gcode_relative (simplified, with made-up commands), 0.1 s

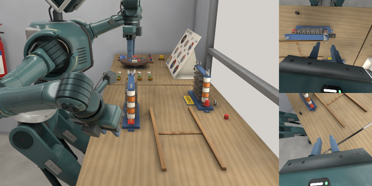R 282 -550 166, 26 64 -72, 93 -37 0, 27. L 332 -6 255, 0 0 -100, 21 98 0, 36. Base. Camera 338 -1173 490, 3 94 -34, 100 -2 1

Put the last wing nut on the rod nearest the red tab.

T1 G91 G1 X-0.3 Y-0.1 Z1.1
T2 G91 G1 X0.0 Y0.0 Z1.2
